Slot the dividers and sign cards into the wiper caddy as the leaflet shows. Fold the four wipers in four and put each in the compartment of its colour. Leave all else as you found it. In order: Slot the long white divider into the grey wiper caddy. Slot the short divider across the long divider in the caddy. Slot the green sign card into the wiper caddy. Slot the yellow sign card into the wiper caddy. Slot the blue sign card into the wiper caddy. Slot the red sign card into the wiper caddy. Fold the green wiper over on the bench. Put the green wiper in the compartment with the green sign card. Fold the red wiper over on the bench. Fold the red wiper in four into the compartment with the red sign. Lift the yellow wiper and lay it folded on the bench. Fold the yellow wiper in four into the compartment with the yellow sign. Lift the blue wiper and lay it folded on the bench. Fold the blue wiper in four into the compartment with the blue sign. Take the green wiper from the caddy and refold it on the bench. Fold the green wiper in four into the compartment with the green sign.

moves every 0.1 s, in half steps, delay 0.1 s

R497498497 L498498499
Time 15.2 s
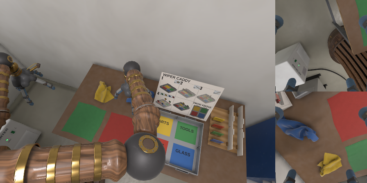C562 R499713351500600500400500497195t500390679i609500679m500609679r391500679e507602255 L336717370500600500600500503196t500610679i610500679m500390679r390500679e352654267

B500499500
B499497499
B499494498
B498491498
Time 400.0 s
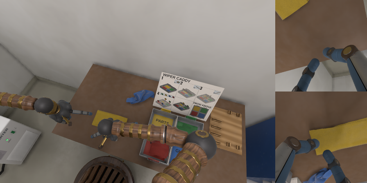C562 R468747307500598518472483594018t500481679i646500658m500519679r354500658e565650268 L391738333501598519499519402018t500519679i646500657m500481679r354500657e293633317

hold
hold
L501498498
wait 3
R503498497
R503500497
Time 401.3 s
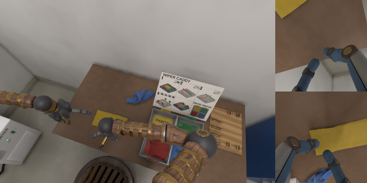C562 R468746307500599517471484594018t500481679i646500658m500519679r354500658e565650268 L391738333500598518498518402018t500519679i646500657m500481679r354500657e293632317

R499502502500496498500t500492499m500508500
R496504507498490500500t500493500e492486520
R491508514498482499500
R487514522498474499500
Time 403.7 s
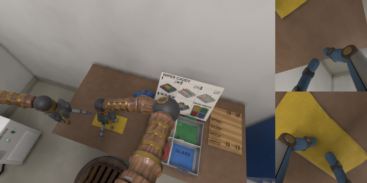C562 R453770331500600500405500530034t500473679i646500658m500527679r354500658e534641299 L391738333500598518498518402018t500519679i646500657m500481679r354500657e293632317

R501498498
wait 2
R501500498
R501502498
R501504498
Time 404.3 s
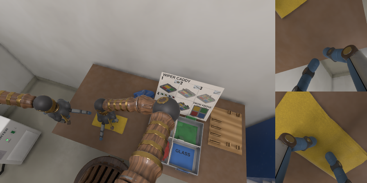C562 R453770331500600500405500530034t500473679i646500658m500527679r354500658e534642299 L391738333500598518499518402018t500519679i646500657m500481679r354500657e293632317

R500506498
R499508496
R501508496e491502504
R501506498
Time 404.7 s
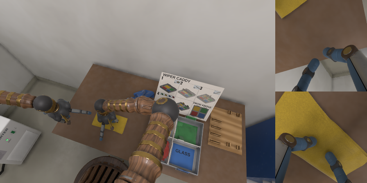C562 R453772331500600500405500530033t500474679i646500658m500527679r354500658e533643299 L391738333500598518499518402018t500519679i646500657m500481679r354500657e293632317

R502504500
R501504498
hold
Rm499501501
hold
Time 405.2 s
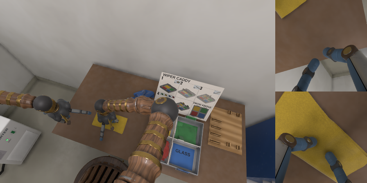C562 R453772331500600500405500530033t500474679i646500658m500526678r354500658e533642299 L391738333500598518498518402018t500519679i646500657m500481679r354500657e293632317

Rt500498501
hold
Rt500504500m499496500
R505504495
R507504494t500505500m500496500
R507504494t500504500m500496500
R507504494t500504501m500496501
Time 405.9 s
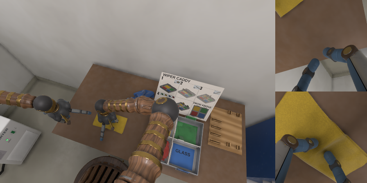C562 R454773331500600500405500530023t500479678i646500658m500522678r354500658e533642299 L391738333500598518498518402018t500519679i646500657m500481679r354500657e293632317

R509504494t500504501m500496501
R509504494t500504501m500496501
R509504494t500505500m500495500
R509504494t500505500m500495500
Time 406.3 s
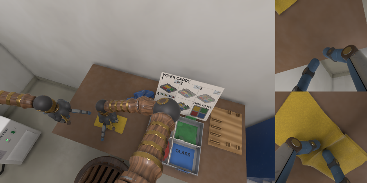C562 R455772330500600500405500530011t500485679i646500658m500516679r354500658e535642298 L391738333500598518499518402018t500519679i646500657m500481679r354500657e293632317

R509504494t500505500m500495500
R507504494t500504500m500496500
R507504494t500504500m500495500
R507506494t500505500m501500500
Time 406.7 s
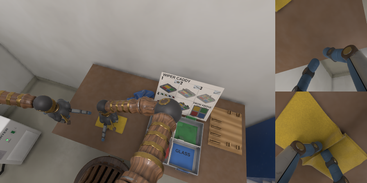C562 R456772330500600500405500530002t500491679i646500658m500512679r354500658e536642298 L391738333500598518499518402018t500519679i646500657m500481679r354500657e293632317

Rt500506500m500500499
Rt500507496m500489494r501500501
Rt500517488i496500503m500471483r506500505
Rt500526479i493500506m500457468r508500506
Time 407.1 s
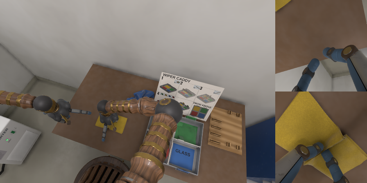C562 R457772330500600500405500530000t500493680i646500658m500513680r355500658e536642298 L391738333500598518498518402018t500519679i646500657m500481679r354500657e293632317

Rt500530477i492500506m500456465r508500506
R505506495500500498500i492500506r508500506
Ri492500506r508500505
Ri492500505r508500505
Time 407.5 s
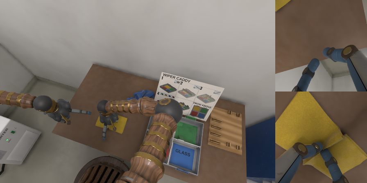C562 R457772330500600500405500530000t500492679i636500665m500511679r365500666e536642298 L391738333500598518499518402018t500519679i646500657m500481679r354500657e293632317

R503504495i492500505r508500505
R503500495i492500505r508500505
R503494495i492500505r508500504
R503488495i491500505r508500504
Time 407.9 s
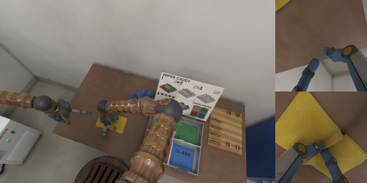C562 R457772330500600500405500530000t500492680i626500672m500511679r375500672e536641298 L391738333500598518498518402018t500519679i646500657m500481679r354500657e293632317

R501482496r507500504
R499480496i495500502
R501480498i496500501r504500502
R501480498i497500501
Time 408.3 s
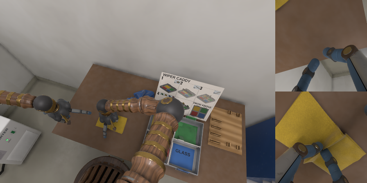C562 R457768329500600500405500530000t500492680i618500676m500511679r383500676e538639298 L391738333500598518498518402018t500519679i646500657m500481679r354500657e293632317

R501480498e501484506
R501482498
R500484498
R501486498
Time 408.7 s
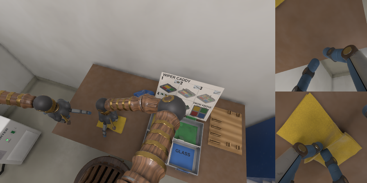C562 R457764329500600500405500530000t500492680i616500677m500511679r385500677e539636299 L391738333500598518499518402018t500519679i646500657m500481679r354500657e293632317

R501490498
hold
hold
hold
R501494498
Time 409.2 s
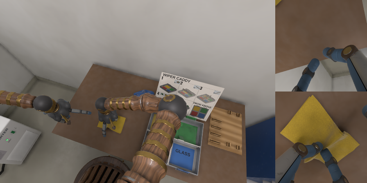C562 R457763330500600500405500530000t500492680i616500677m500511679r385500677e539636299 L391738333500598518498518402018t500519679i646500657m500481679r354500657e293632317

R501488498
R501478498
R499470496
R501462496
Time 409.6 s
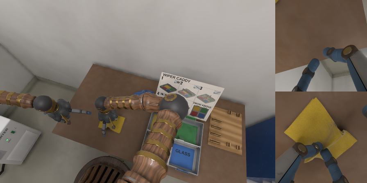C562 R457758330500600500405500530000t500492680i616500677m500511679r385500677e540633299 L391738333500598518498518402018t500519679i646500657m500481679r354500657e293632317

R501458498500502500500e508472506
R501458498
R501458498
R501456498
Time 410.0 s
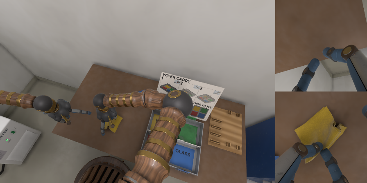C562 R457749330500600500405500531000t500492680i616500677m500511679r385500677e543627300 L391738333500598518498518402018t500519679i646500657m500481679r354500657e293632317

R501458498
R509460502500502500500
R517464502e512472499
R528474504
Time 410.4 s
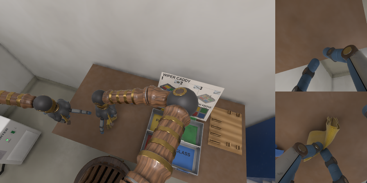C562 R459740330500600500405500532000t500492680i616500677m500511679r385500677e546622299 L391738333500598518499518402018t500519679i646500657m500481679r354500657e293632317

R537484510
R539492509
R541494509
R542496511
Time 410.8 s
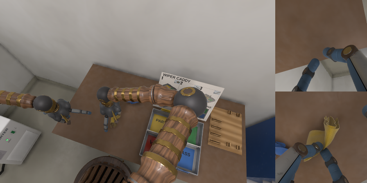C562 R467738333500600500405500532000t500492680i616500677m500511679r385500677e552619296 L391738333500598518498518402018t500519679i646500657m500481679r354500657e293632317

R542496511
R542496511e520488487
R540496511e516486490
R542496511
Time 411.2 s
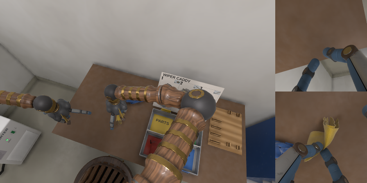C562 R476737336500600500405500532000t500492680i616500677m500511679r385500677e556616293 L391738333500598518499518402018t500519679i646500657m500481679r354500657e293632317

R542496511
R541496509
R541496509
R540494511
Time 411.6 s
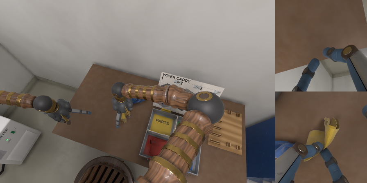C562 R485737339500600500405500532000t500492680i616500677m500511679r385500677e561614289 L391738333500598518498518402018t500519679i646500657m500481679r354500657e293632317

R540494511
R535496508e510492491
R530498505e507494494
R524498505e507494494
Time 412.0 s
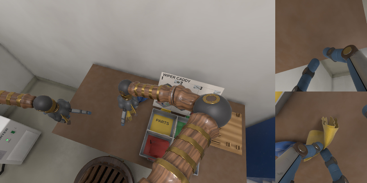C562 R493736342500600500405500532000t500492680i616500677m500511679r385500677e564613287 L391738333500598518499518402018t500519679i646500657m500481679r354500657e293632317

R515498503e503498497
hold
R501498498
hold
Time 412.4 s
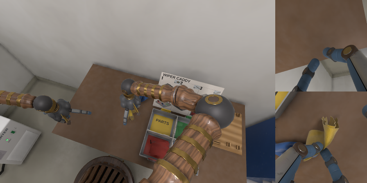C562 R494736342500600500405500532000t500492680i616500677m500511679r385500677e565612286 L391738333500598518498518402018t500519679i646500657m500481679r354500657e293632317

hold
hold
hold
hold
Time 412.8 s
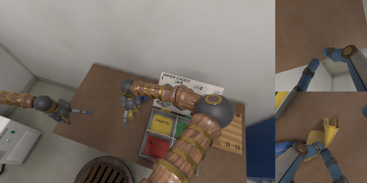C562 R494736342500600500405500532000t500492680i616500677m500511679r385500677e565612286 L391738333500598518498518402018t500519679i646500657m500481679r354500657e293632317

hold
hold
hold
hold
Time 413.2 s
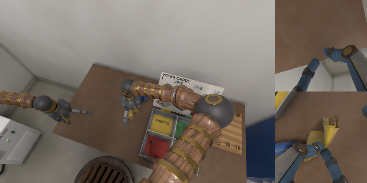C562 R494736342500600500405500532000t500492680i616500677m500511679r385500677e565612286 L391738333500598518498518402018t500519679i646500657m500481679r354500657e293632317

R503500497
R507504494
R512508491
R516512490
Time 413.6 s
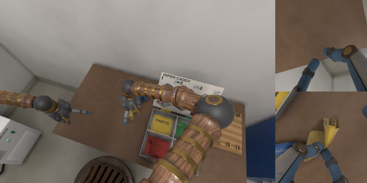C562 R496737342500600500405500532000t500492680i616500677m500511679r385500677e565613286 L391738333500598518498518402018t500519679i646500657m500481679r354500657e293632317

R520516489
R522518489
R524518488
R524518488
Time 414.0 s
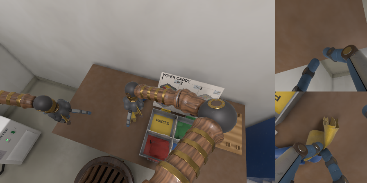C562 R500741340500600500405500532000t500492680i616500677m500511679r385500677e568615283 L391738333500598518498518402018t500519679i646500657m500481679r354500657e293632317

R524518488
R524516488
R524516488e508504490
R526516488e504506493
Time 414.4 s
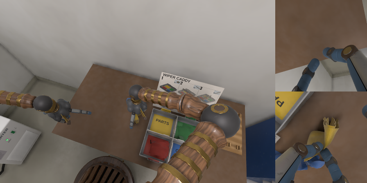C562 R506746338500600500405500532000t500492680i616500677m500511679r385500677e570617280 L391738333500598518498518402018t500519679i646500657m500481679r354500657e293632317

R526514490e506508490
R526514490e507510488
R526514488e507510488
R526512488e509504488
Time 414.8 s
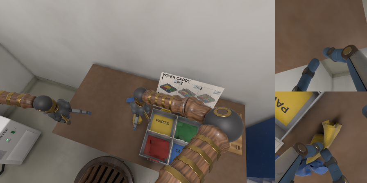C562 R511749336500600500405500532000t500492680i616500677m500511679r385500677e572618277 L391738333500598518498518402018t500519679i646500657m500481679r354500657e293632317

R526512488
R528510487
R528508487
R528506487
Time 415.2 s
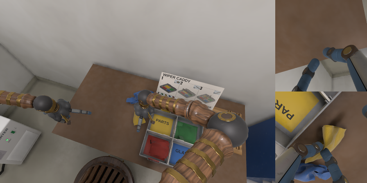C562 R517752334500600500405500532000t500492680i616500677m500511679r385500677e575618273 L391738333500598518498518402018t500519679i646500657m500481679r354500657e293632317

R530504487
R530502487
R530500487e508494490
R530500487
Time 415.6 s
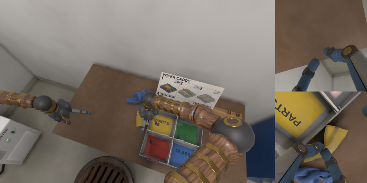C562 R524752332500600500405500532000t500492680i616500677m500511679r385500677e578617269 L391738333500598518499518402018t500519679i646500657m500481679r354500657e293632317

R528500489
R530502489
R530500487
R530500487e513512474
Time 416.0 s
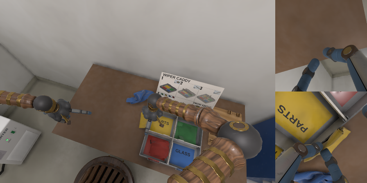C562 R531753329500600500405500532000t500492680i616500677m500511679r385500677e581617265 L391738333500598518498518402018t500519679i646500657m500481679r354500657e293632317

R530500487e515524466
R530500487e513520468
R528500487
R528500489
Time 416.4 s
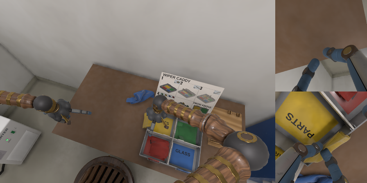C562 R537753327500600500405500532000t500492680i616500677m500511679r385500677e584620258 L391737333500598518498518402018t500519679i646500657m500481679r354500657e293632317

R530500489
R528500487
R528500487
R530498487
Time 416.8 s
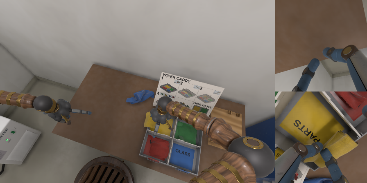C562 R544754325500600500405500532000t500492680i616500677m500511679r385500677e586619254 L391738333500598518498518402018t500519679i646500657m500481679r354500657e293632317

R528498487
R528498487e504494493
R528500487
R528500487
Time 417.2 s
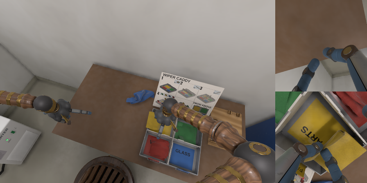C562 R551754323500600500405500532000t500492680i616500677m500511679r385500677e588618250 L391738333500598518498518402018t500519679i646500657m500481679r354500657e293632317

R528498487
R530498489
R530500489e505514478
R528502487e506528466
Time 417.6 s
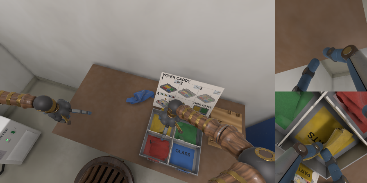C562 R557754321500600500405500532000t500492680i616500677m500511679r385500677e590617247 L391737333500598518498518402018t500519679i646500657m500481679r354500657e293632317

R526508488e504526472
R524512488
R521514491
R513514493
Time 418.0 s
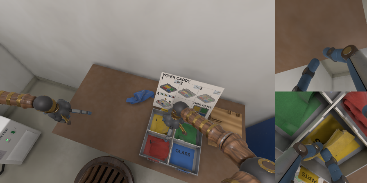C562 R563756319500600500405500532000t500492680i616500677m500511679r385500677e591622240 L391737333500598518498518402018t500519679i646500657m500481679r354500657e293632317

R505510495
R501506498
hold
R500500498
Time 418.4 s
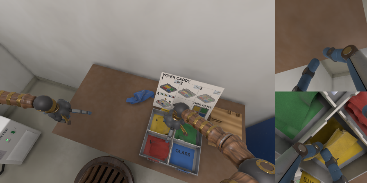C562 R564758318500600500405500532000t500492680i616500677m500511679r385500677e591623240 L391737333500598518498518402018t500519679i646500657m500481679r354500657e293632317

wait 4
R498498499
hold
R498496499
hold
hold
hold
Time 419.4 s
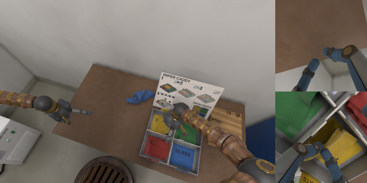C562 R564758318500600500405500532000t500492680i616500677m500511679r385500677e591623240 L391737333500598518498518402018t500519679i646500657m500481679r354500657e293632317

hold
R498496499t500527479i503500499m500461469r497500499
R498494499t500513489i514500493m500478484r486500493
R500492498t500497497i521500488m500499496r481500489
R500492498t500491500i517500490m500507500r479500487
R500494498t500490501i516500489m500509501r482500487
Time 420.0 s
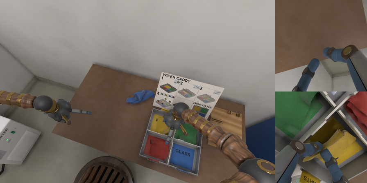C562 R564757318500600500405500532003t500488677i635500667m500511677r366500667e591622240 L391737333500598518498518402018t500519679i646500657m500481679r354500657e293632317

R500494498i511500491m500509503r488500491
R498490499t500498500m500503501r493500494
R498486499t500501500
R497474497
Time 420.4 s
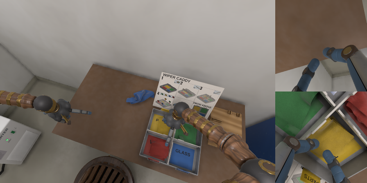C562 R564755318500600500405500532017t500481679i645500658m500518679r355500659e591621240 L391737333500598518498518402018t500519679i646500657m500481679r354500657e293632317

R498462499r498500498
R498448500e506466501
R490442502e505460505
R475446506e501466514
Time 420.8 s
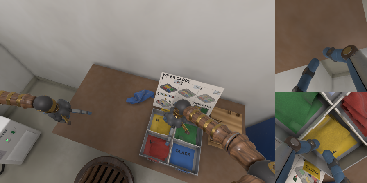C562 R563745319501600501405500532016t500482679i646500658m500518679r356500660e593614238 L391737333500598518498518402018t500519679i646500657m500481679r354500657e293632317

R458454514
R447464521
R441472522
R438478523
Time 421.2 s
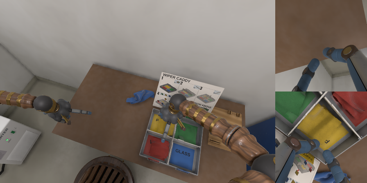C562 R552736323500600500405500532016t500482679i646500658m500518679r356500659e592610244 L391738333500598518498518402018t500519679i646500657m500481679r354500657e293632317

R437478521e484496545
R441478520e484492545
R445478519
R452482515
